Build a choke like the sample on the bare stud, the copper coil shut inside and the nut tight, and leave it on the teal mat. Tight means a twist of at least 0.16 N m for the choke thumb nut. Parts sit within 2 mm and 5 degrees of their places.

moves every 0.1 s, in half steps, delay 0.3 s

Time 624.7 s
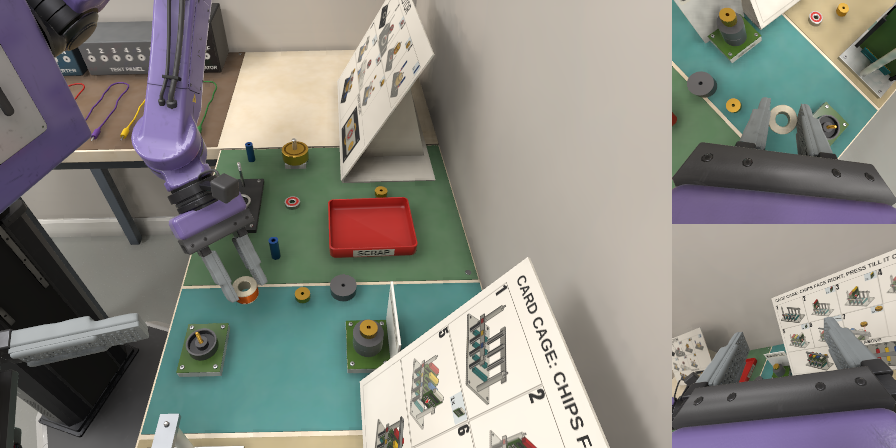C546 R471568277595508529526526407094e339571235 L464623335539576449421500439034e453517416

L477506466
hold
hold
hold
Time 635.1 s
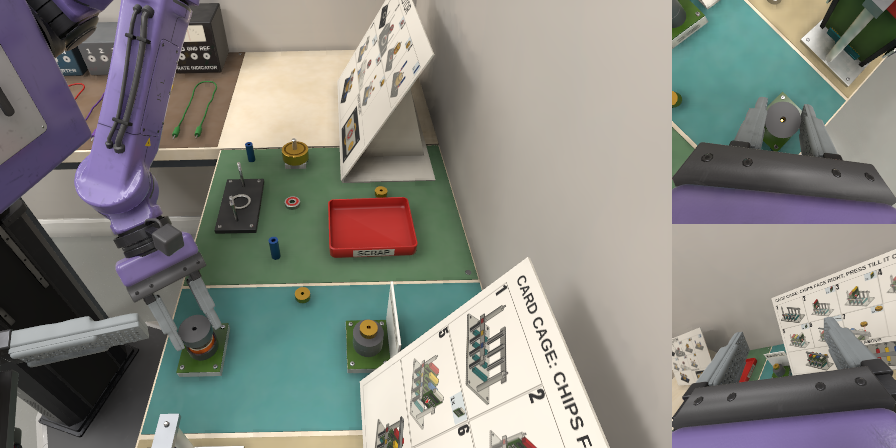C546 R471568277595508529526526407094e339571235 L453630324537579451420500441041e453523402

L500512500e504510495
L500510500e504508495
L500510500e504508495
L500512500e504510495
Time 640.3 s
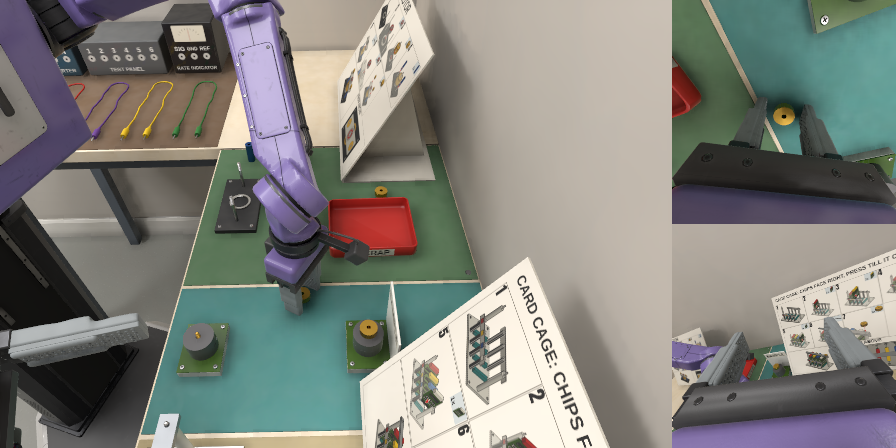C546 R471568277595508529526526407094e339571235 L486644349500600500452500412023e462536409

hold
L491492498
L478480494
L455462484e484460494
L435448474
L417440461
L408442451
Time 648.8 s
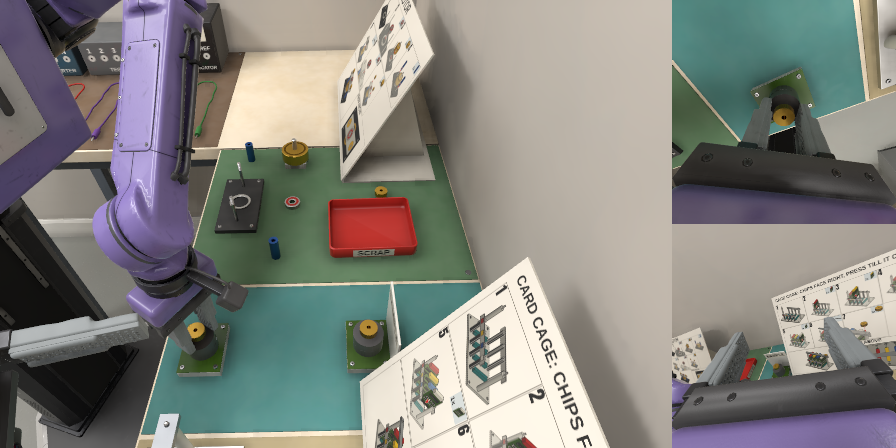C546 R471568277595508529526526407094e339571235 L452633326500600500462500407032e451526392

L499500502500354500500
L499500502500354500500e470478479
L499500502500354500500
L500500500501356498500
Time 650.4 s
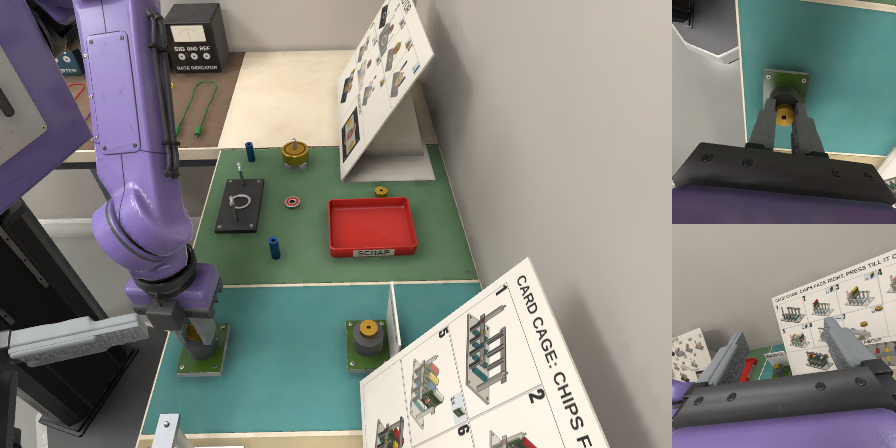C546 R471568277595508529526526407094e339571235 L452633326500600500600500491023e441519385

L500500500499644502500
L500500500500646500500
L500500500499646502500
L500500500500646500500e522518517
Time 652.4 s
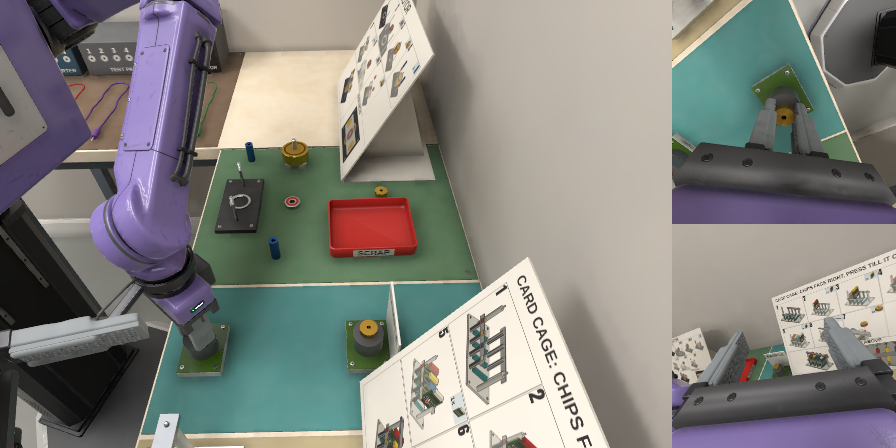C546 R471568277595508529526526407094e339571235 L451633326501600500439500579023e456532396

L500500500500646500500
L500500500500644500500
L500500500500644500500
L500500500500646500500e502504501
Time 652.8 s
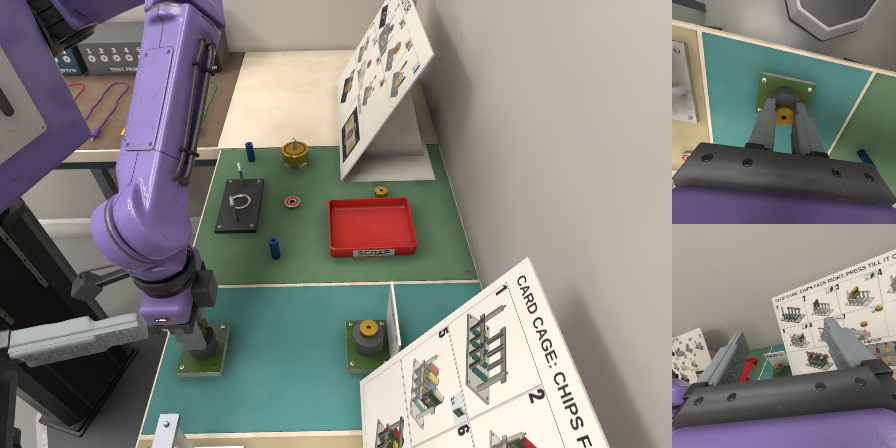C546 R470568277595508529526526407094e339571235 L451633326500600500517500599023e457533397

L500500500500622500500
L500500500500578500500
hold
hold
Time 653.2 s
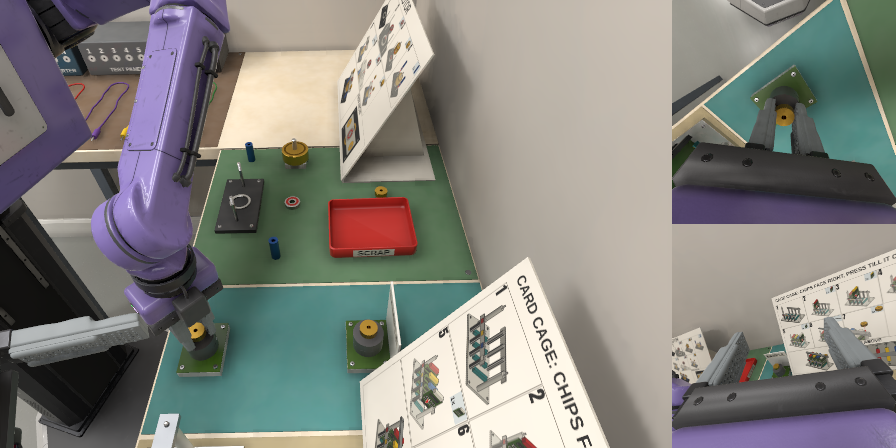C546 R471568277595508529526526407094e339571235 L451633326500600500582500557023e457534398

hold
hold
L500500500500500500514
L500500500500500500509
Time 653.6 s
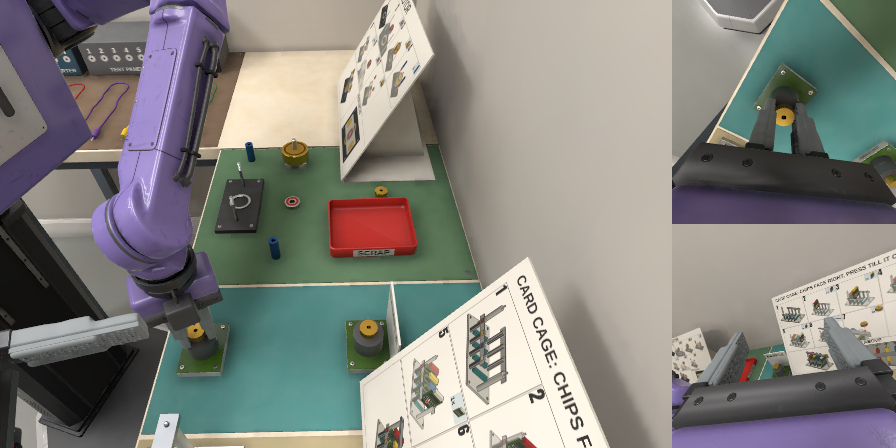C546 R471568277595508529526526407094e339571235 L452633326500600500590500543023e457534398

hold
hold
L500498500500492500500
L500498500500454500500
L500498500500410500500
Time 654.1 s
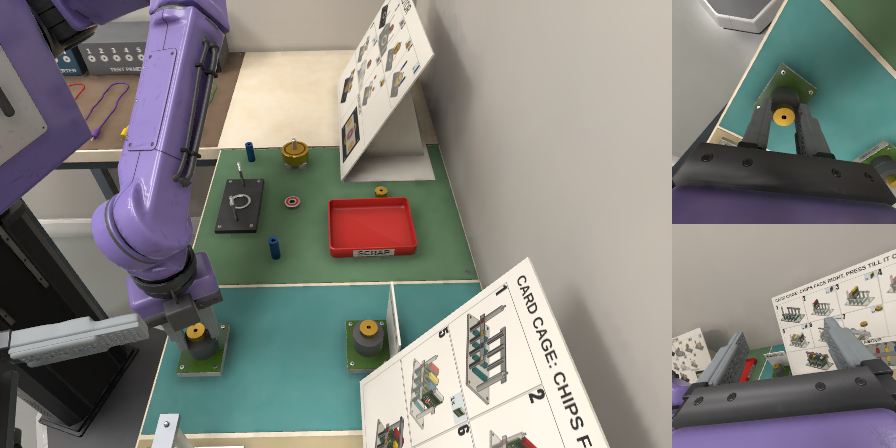C546 R471568277595508529526526407094e339571235 L452633326500600500590500543032e457534398

L500500500500376500500e497494495
L500500500500360500500
L500500500500356500500
L500500500500354500500
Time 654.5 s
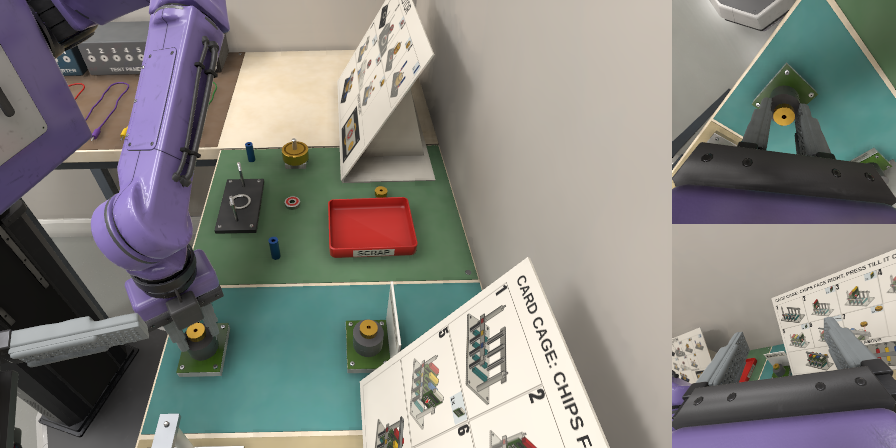C546 R471568277595508529526526407094e339571235 L452633326500600500574500567032e457534397

L500500500500354500500e494492495
L502500501500354500500
L502500501500354500500
L500500500500354500500e492490493
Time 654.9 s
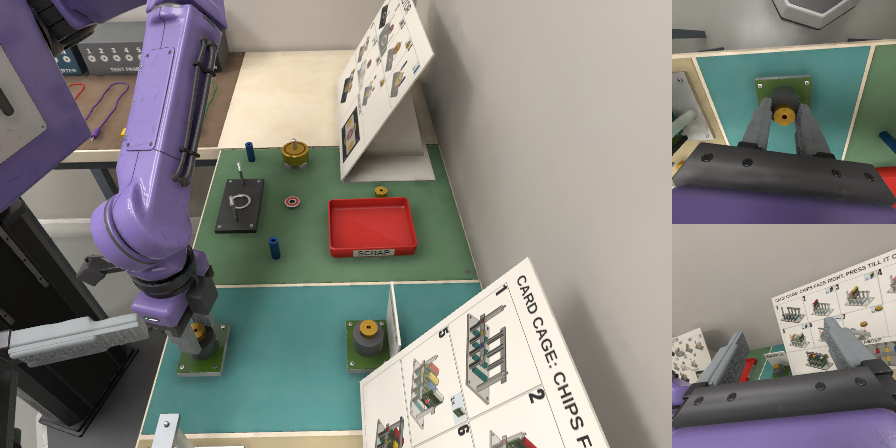C546 R471568277595508529526526407094e339571235 L452633326500600500502500600032e457533397

L500500500500354500500
L500500500500356500500
L499500502500354500500
L499500502500354500500e489486491
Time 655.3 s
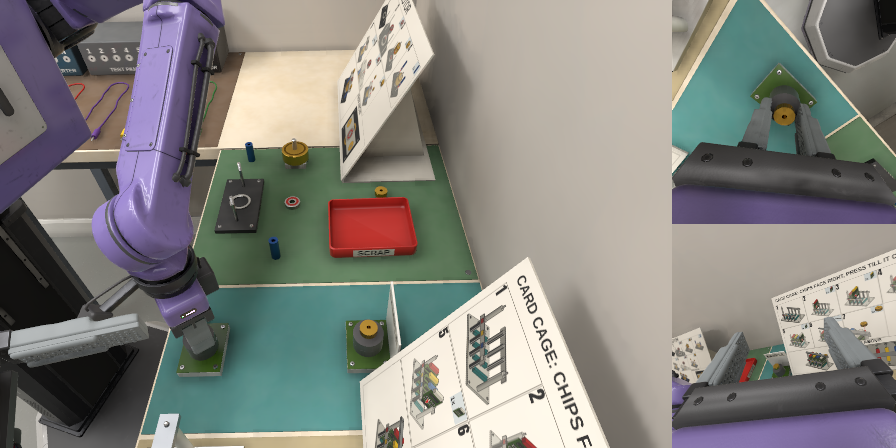C546 R471568277595508529526526407094e339571235 L452633326500600500428500570032e456531396

L499500502501354498500
L500498500501356498500
L500500500501356498500
L501498498498354499500e487484491
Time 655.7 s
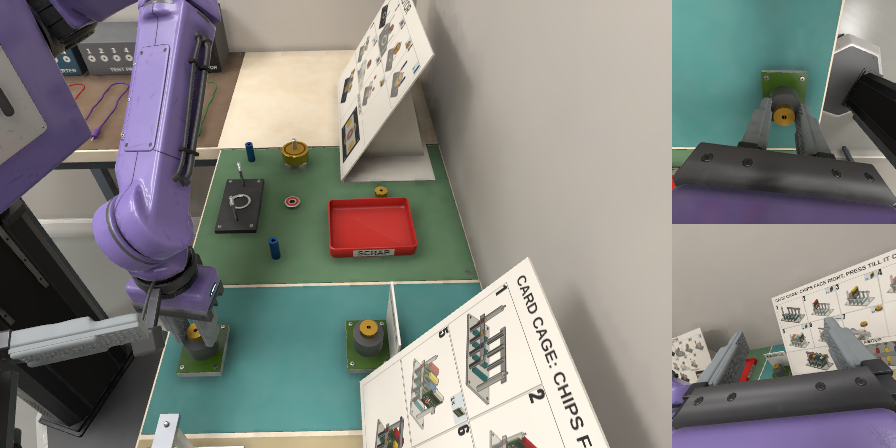C546 R471568277595508529526526407094e339571235 L452633326500600500400500495032e454529394

L500500500498354499500
L499500502500354500500
L499500502500354500500e483484485
L500500500500354500500
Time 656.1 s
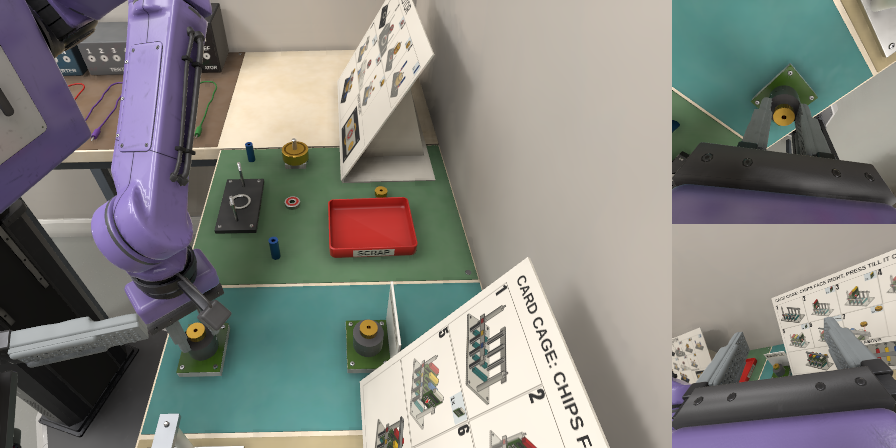C546 R471568277595508529526526407094e339571235 L452633326500600500436500423032e452527393

L500500500500354500500
L502500501500354500500e475480480
L500500500500356500500
L500500500501356498500
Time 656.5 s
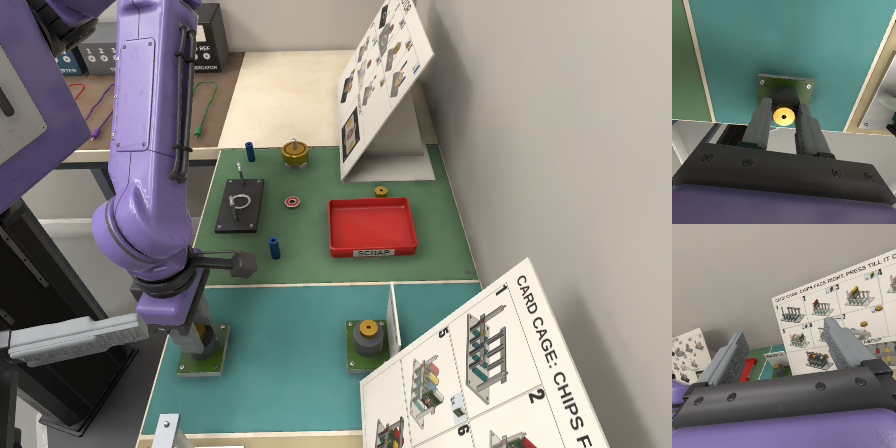C546 R471568277595508529526526407094e339571235 L451633326500600500513500401032e450524391

L500498500500356500500
L500498500500362500500e469478478
L502500501500400500500
L499500502500444500500
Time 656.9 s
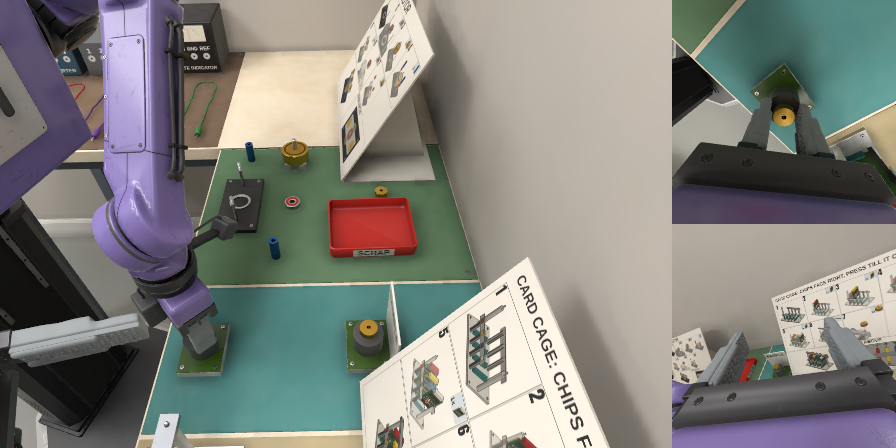C546 R471568277595508529526526407094e339571235 L451633326500600500581500442032e445521387

hold
L500500500500496500481
hold
L500500500
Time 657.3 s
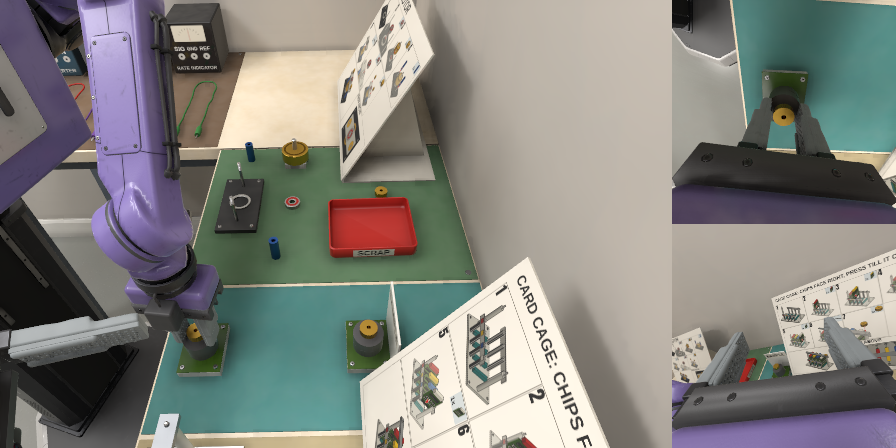C546 R471568277595508529526526407094e339571235 L452633326500600500600500492032e442519385

hold
L500500500500508500500
L500500500500546500500
L500500500500590500500
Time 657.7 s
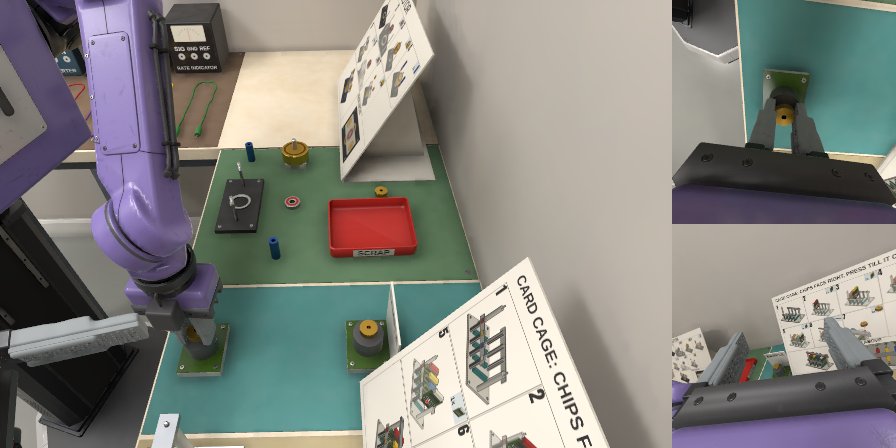C546 R471568277595508529526526407094e339571235 L452633326500600500600500493023e442519385

L500500500500626500500
L500500500502640501500
L500500500502644501500e528522519
L500500500500644503500
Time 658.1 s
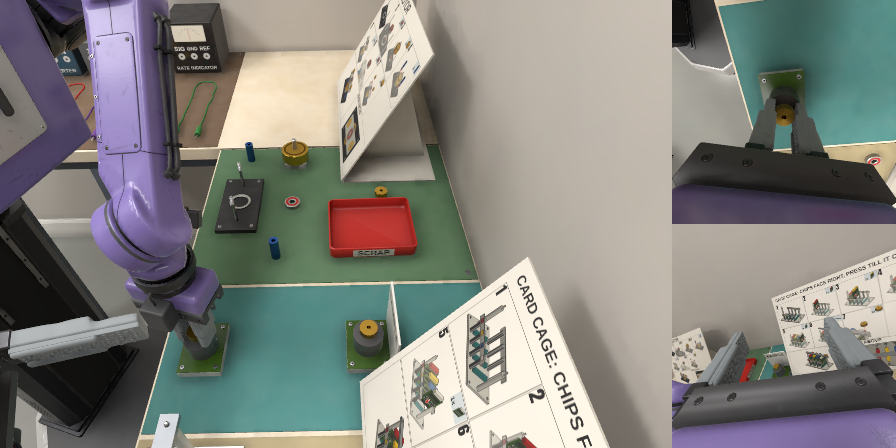C546 R471568277595508529526526407094e339571235 L452633326501600500590500455023e445521387

L500500500500646503500
L500500500500646503500e521518516
L500500500500646500500
L500500500500646500500
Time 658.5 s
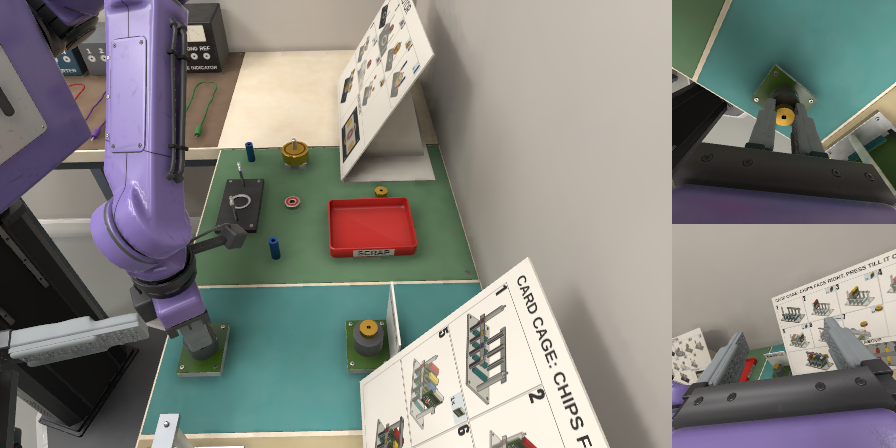C546 R471568277595508529526526407094e339571235 L452633326500600500529500404023e449524390

L500500500500646500500
L500500500499646502500
L500500500499644502500e512514511
L500500500499644502500
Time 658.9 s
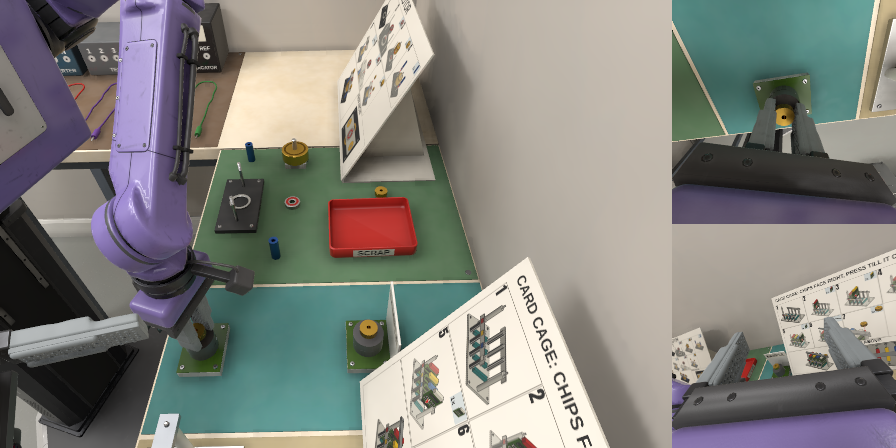C546 R471568277595508529526526407094e339571235 L452633326500600500449500414023e452527393

L500500500499646502500
L500500500499646502500
L500500500499646502500
L500500500499644502500e508510507
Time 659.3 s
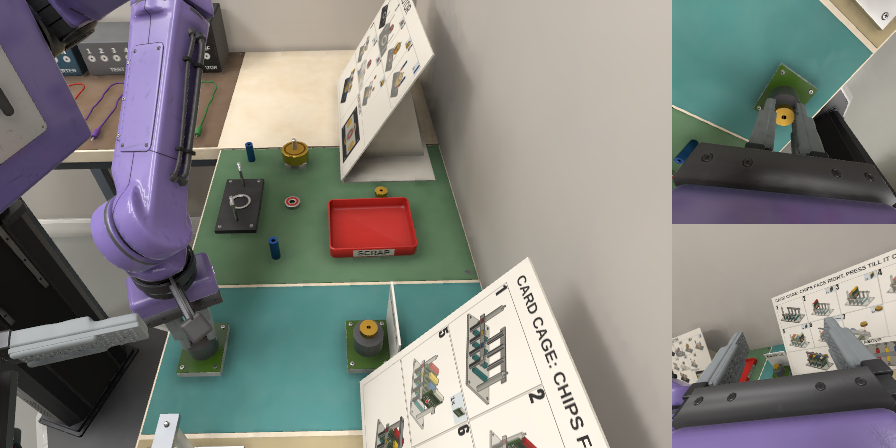C546 R470568277595508529526526407094e339571235 L452633326500600500402501478023e454529394

L500500500502646501500
L500500500502646501500
L500500500502646501500
L500500500502646501500
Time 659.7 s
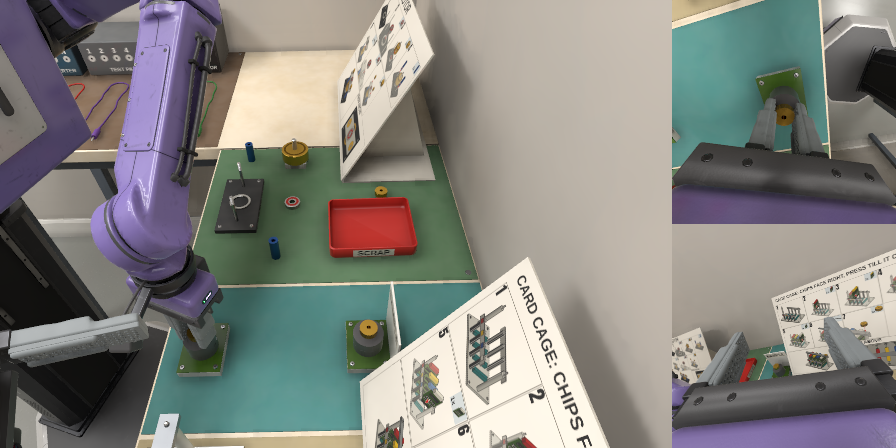C546 R471568277595508529526526407094e339571235 L452633326500600500418500557023e456531396

L500500500502646501500e505506504
L500500500500646500500
L500500500500646500500
L500500500500646500500
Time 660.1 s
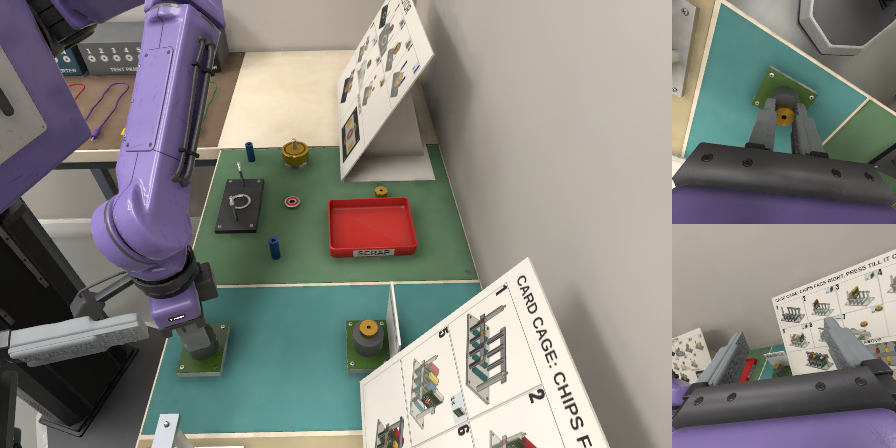C546 R471568277595508529526526407094e339571235 L452633326500600500486500599023e457533397

L500500500502646501500
L500500500502638501500e500502500
L500500500500600500500
hold
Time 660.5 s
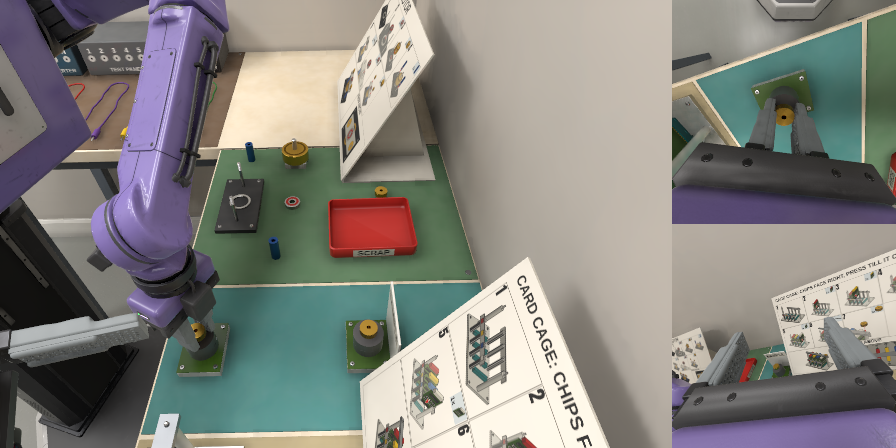C546 R471568277595508529526526407094e339571235 L452633326500600500563500577023e458534398

L500500500500520500500
hold
hold
hold
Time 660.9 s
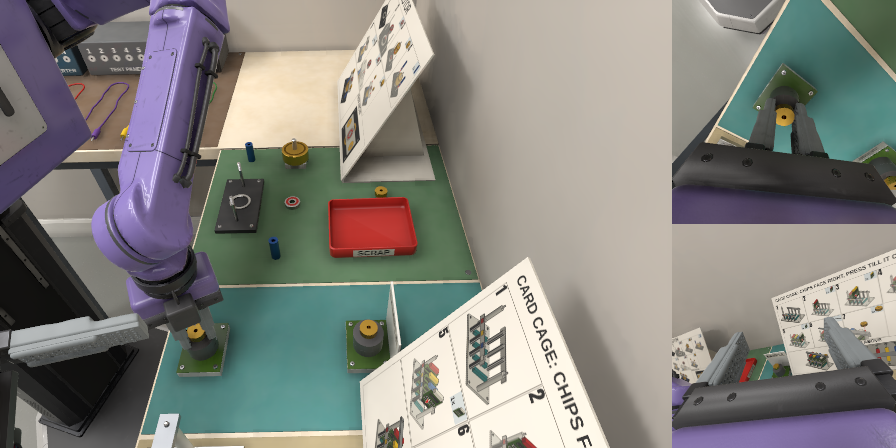C546 R471568277595508529526526407094e339571235 L452633326500600500590500544023e457534397

L500500500500500500515
L500500500500500500509
hold
hold
L500500500500474500500
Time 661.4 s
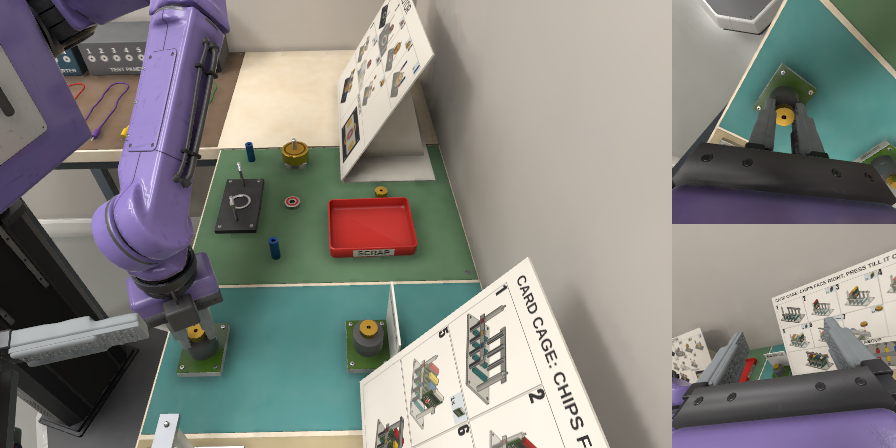C546 R471568277595508529526526407094e339571235 L452633326500600500590500543033e457534397

L500500500500430500500
L500500500500390500500
L500500500500366500500
L500498500500358500500e495492496
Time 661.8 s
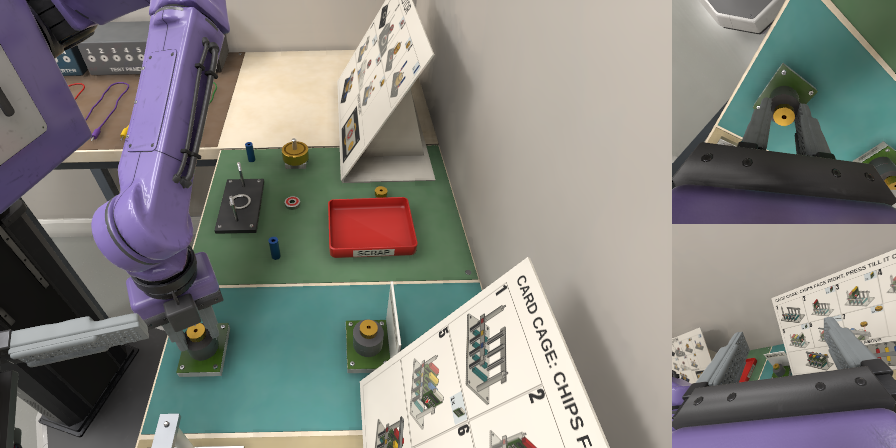C546 R471568277595508529526526407094e339571235 L452633326500600500584500554032e457534397

L500498500500354500500
L500498500500354500500
L499500502500354500500
L499500502500354500500e494490495
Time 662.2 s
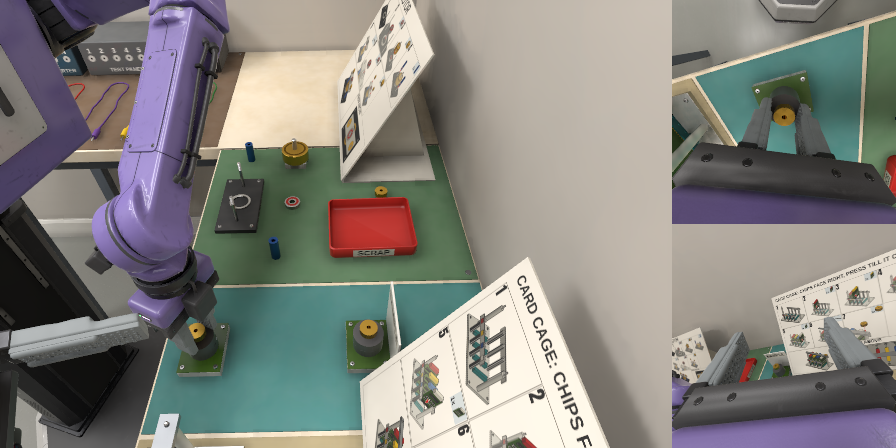C546 R471568277595508529526526407094e339571235 L452633326500600500523500597032e457533397

L502500501500354500500
L500500500500354500500
L500500500500354500500
L500500500501356498500e491488492
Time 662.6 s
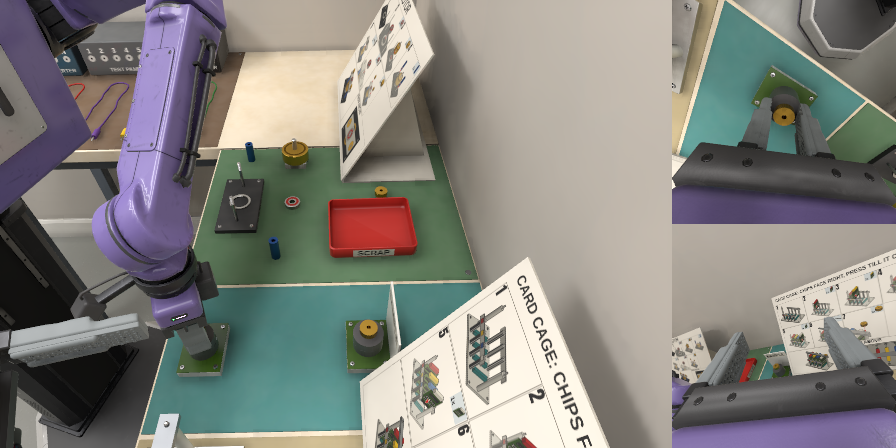C546 R471568277595508529526526407094e339571235 L452633326500600500444500583032e456532396

L502500501501356498500
L500500500501354498500
L500500500500354500500e488484492
L500500500500354500500
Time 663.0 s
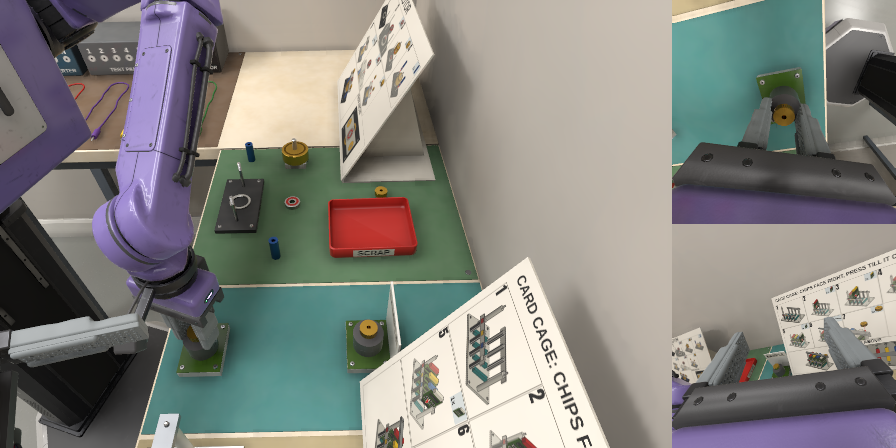C546 R471568277595508529526526407094e339571235 L452633326500600500401500516032e455531395

L500500500500354500500
L500500500500354500500
L499498502501354498500
L499500502501356498500e482480487
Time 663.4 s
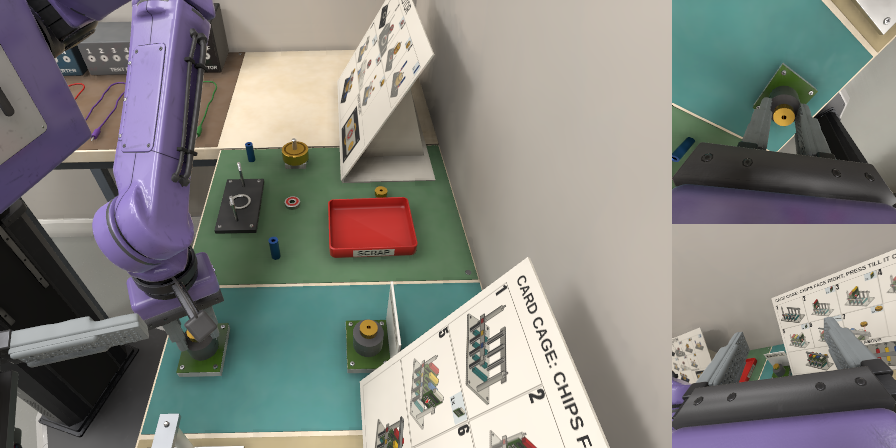C546 R471568277595508529526526407094e339571235 L452633326500600500422500438032e453529394

L499500502501356498500
L500500500500354500500
L500500500500354500500
L502500501500354500500e478480483
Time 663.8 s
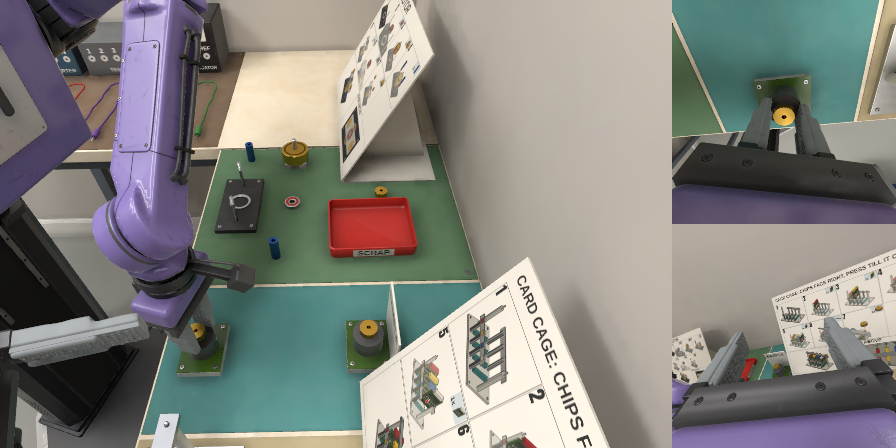C546 R471568277595508529526526407094e339571235 L452633326500600500492500400032e451526392

L502500501501356498500
L500500500501356498500
L500498500501354498500
L500498500500378500500
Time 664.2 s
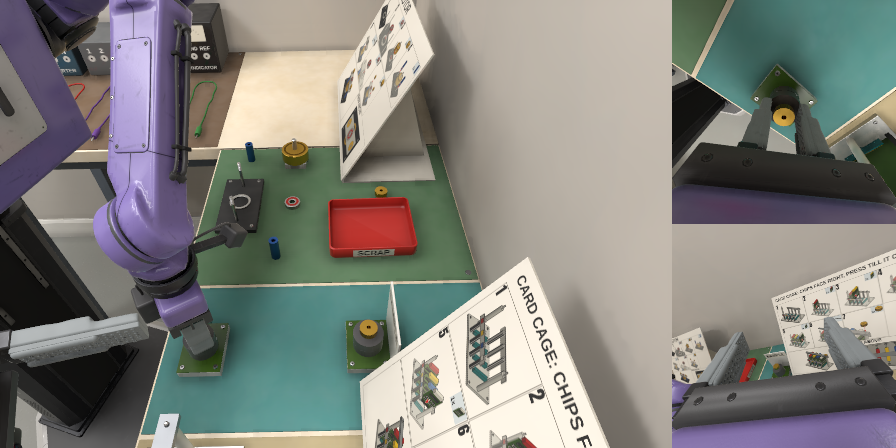C546 R471568277595508529526526407094e339571235 L452633326500600500568500426032e448523389

L500500500500422500500
L500500500
hold
L500500500500498500481
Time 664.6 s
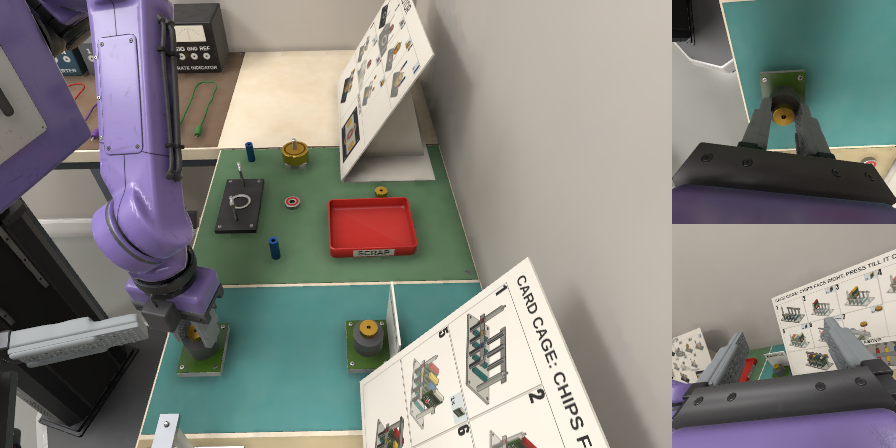C546 R471568277595508529526526407094e339571235 L452633326500600500599500488032e444520386

hold
hold
hold
L500500500500526500500
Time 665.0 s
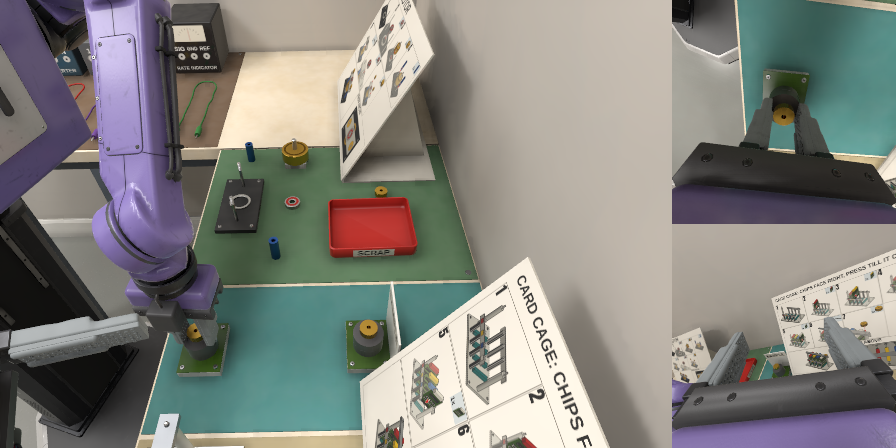C546 R471568277595508529526526407094e339571235 L452633326500600500600500493023e444520386

L500500500500570500500e511506509
L500500500500612500500
L500500500499634502500
L500500500499642502500
L500500500499644502500e525518520
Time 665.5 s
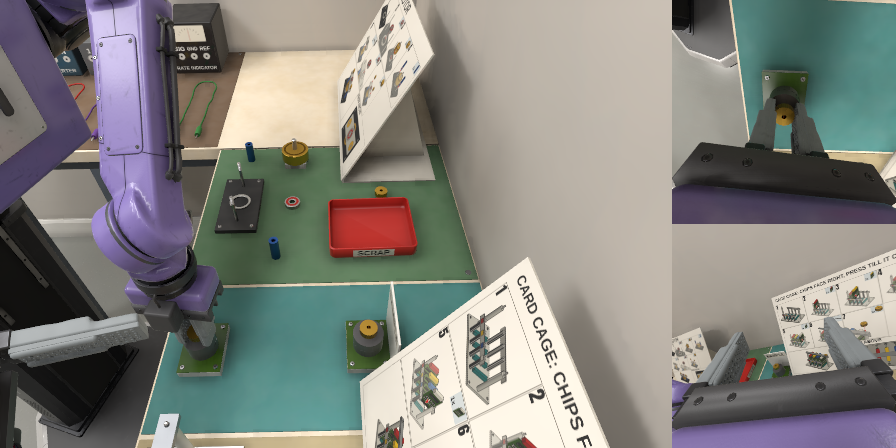C546 R471568277595508529526526407094e339571235 L452633326500600500596500473023e445521387

L500500500499646502500
L500500500499646502500
L500500500500646500500
L500500500500646500500e517516515
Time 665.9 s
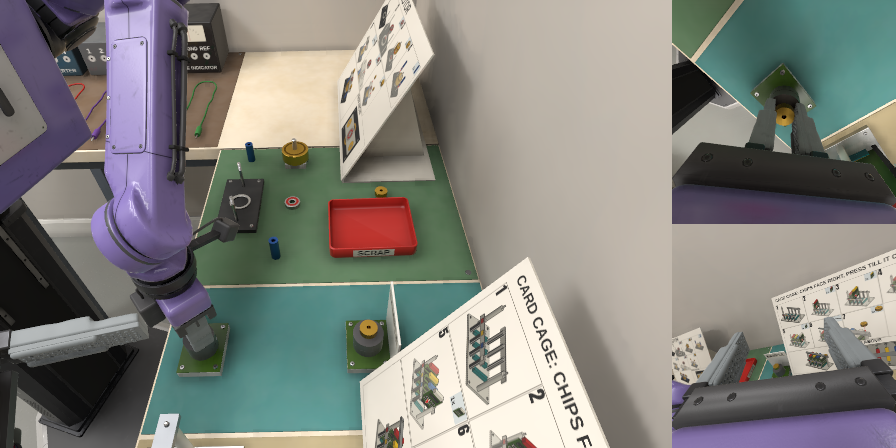C546 R471568277595508529526526407094e339571235 L451633326500600500548500412023e449524390

L500500500500646500500
L500500500499644502500
L500500500499644502500e512514511
L500500500499646502500
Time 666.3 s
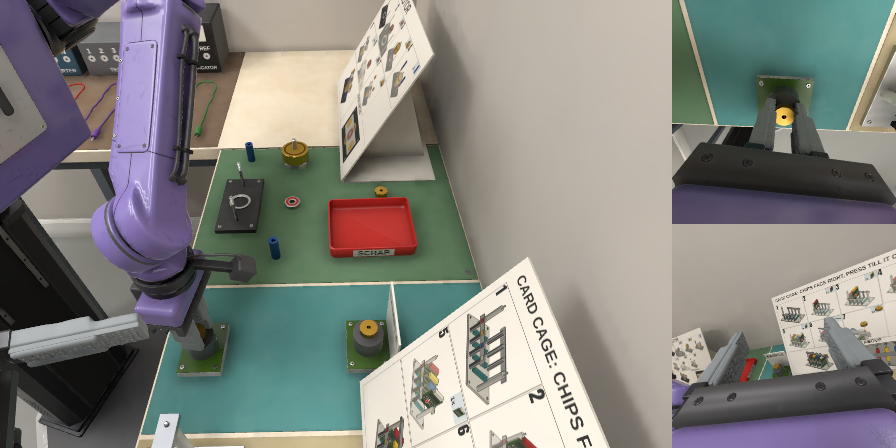C546 R471568277595508529526526407094e339571235 L451633326500600500468500405023e452527393

L500500500499646502500
L500500500499646502500
L500500500500646500500
L500500500502646501500e506510505
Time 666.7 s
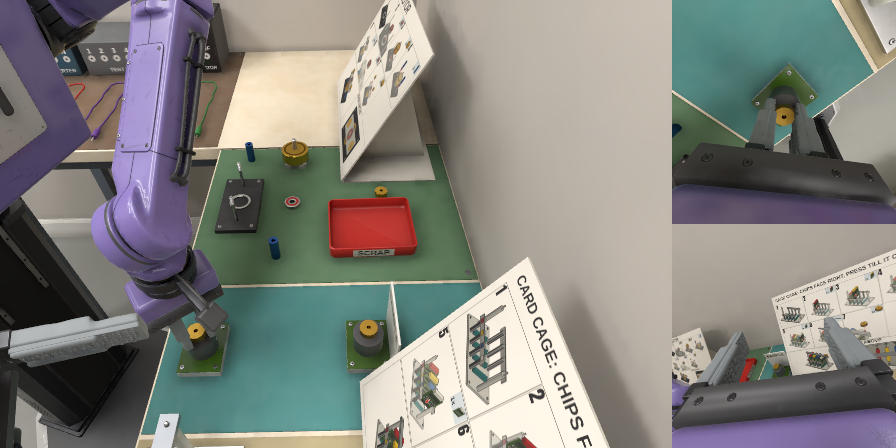C546 R471568277595508529526526407094e339571235 L452633326500600500409500459023e454530394

L500500500502646501500
L500500500502644501500
L500500500502644501500
L500500500502646501500e505506504
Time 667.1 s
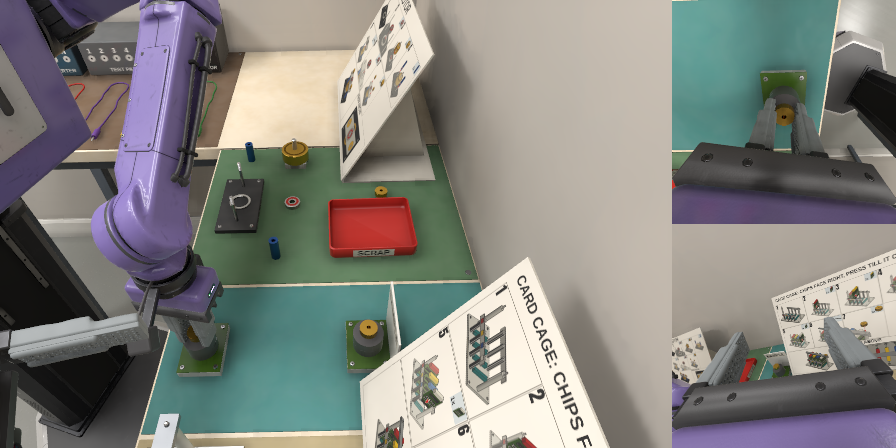C546 R471568277595508529526526407094e339571235 L452633326501600500408501539023e456531396

L500500500502646501500
L500500500502646501500
L500500500502646501500
L500500500502646501500
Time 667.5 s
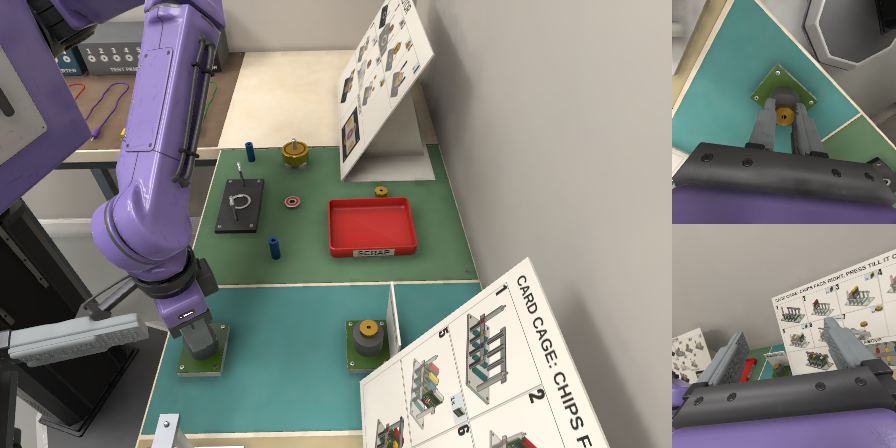C546 R471568277595508529526526407094e339571235 L452633326501600500466500594023e457533397

L500500500502646501500e502504501
L500500500500646500500
L500500500500620500500
L500500500500578500500
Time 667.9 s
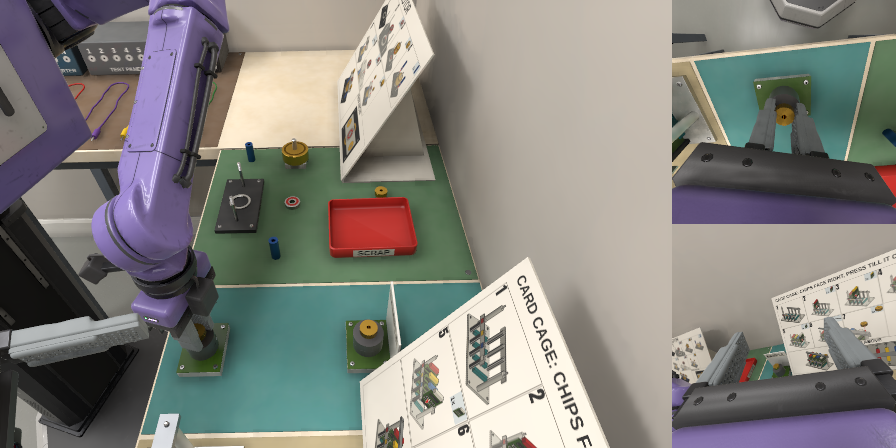C546 R471568277595508529526526407094e339571235 L452633326500600500546500589023e458534397

hold
hold
hold
hold
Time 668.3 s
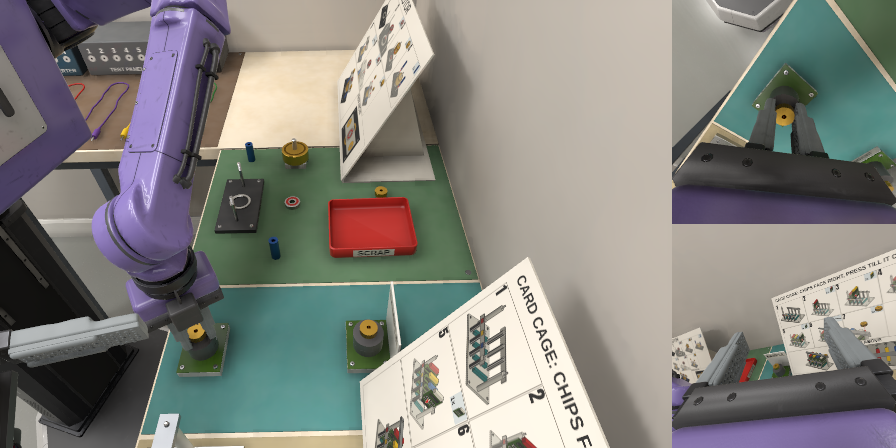C546 R471568277595508529526526407094e339571235 L452633326500600500589500545023e458535398

L500500500500500500515
L500500500500500500509
hold
hold
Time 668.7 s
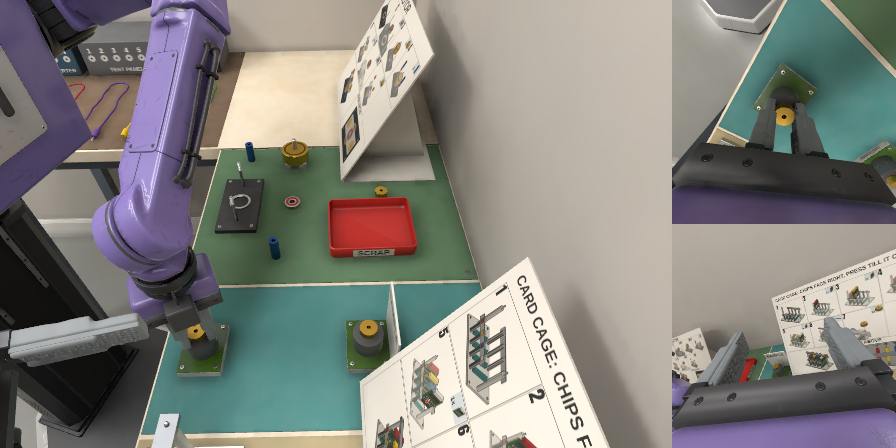C546 R471568277595508529526526407094e339571235 L452633326500600500590500543025e458535398

L499500502500492500500
L499500502500454500500
L500500500500412500500e497494497
L500498500500378500500
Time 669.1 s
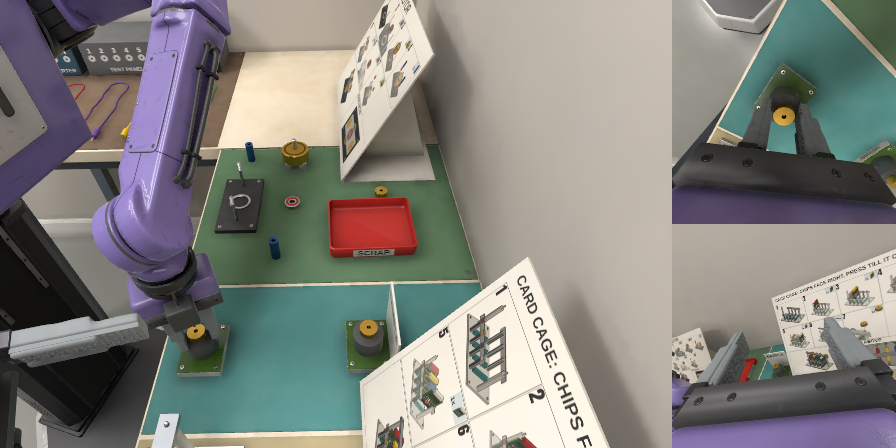C546 R471568277595508529526526407094e339571235 L452634326500600500590500544032e458535398

L500498500500362500500
L500500500500358500500
L500500500500358500500e495492496
L502500501500358500500
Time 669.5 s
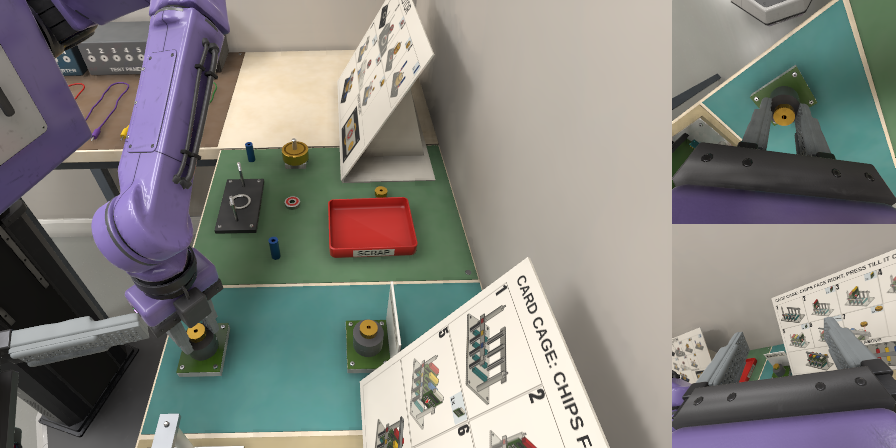C546 R471568277595508529526526407094e339571235 L451633326500600500543500590032e457534397

L500500500500358500500
L499500502500358500500
L500500500500358500500e494490495
L500500500500358500500
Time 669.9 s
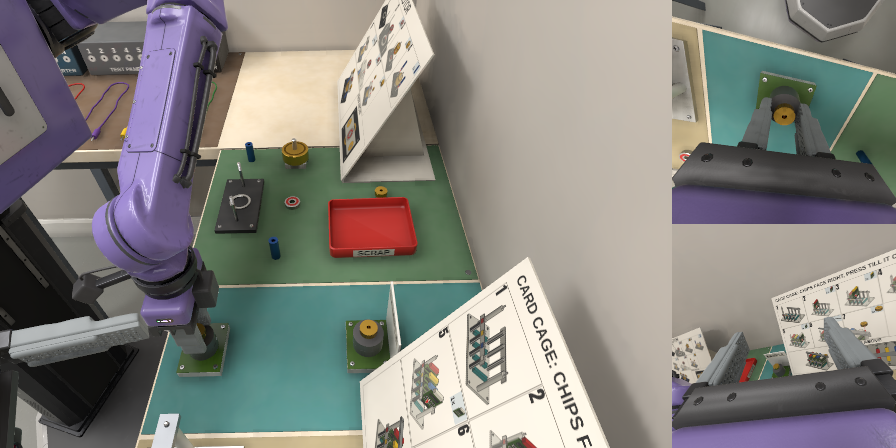C546 R471568277595508529526526407094e339571235 L452633326500600500475500597032e457533397

L500500500500358500500
L500500500501358498500
L502500501501356498500
L500500500501356498500e489486491
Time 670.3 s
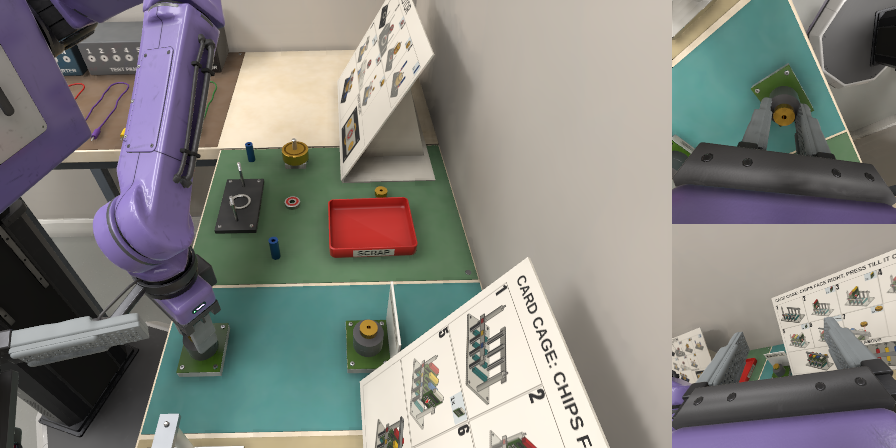C546 R471568277595508529526526407094e339571235 L452633326500600500413500549032e456532396

L500500500500358500500
L500498500498358499500
L499498502500358500500e488484492
L499500502500358500500
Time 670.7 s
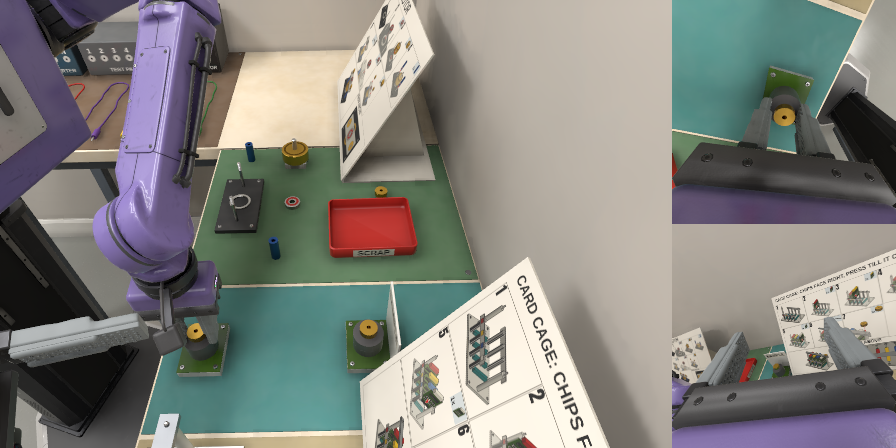C546 R471568277595508529526526407094e339571235 L452634326500600500404500471032e455530394

L500500500500358500500
L500500500501358498500
L500500500501358498500e483484485
L500500500500356500500
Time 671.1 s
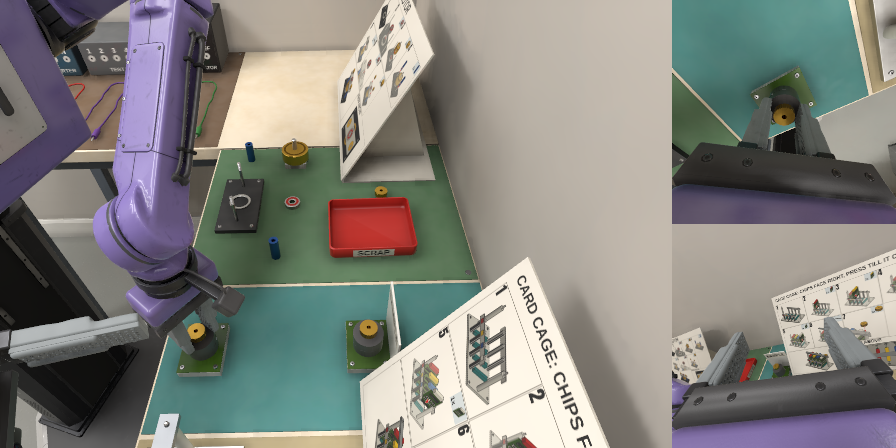C546 R471568277595508529526526407094e339571235 L452633326500600500455500411032e453528393

L500500500500356500500
L500500500500358500500e478480483
L500500503500366500500
L502498501500402500500
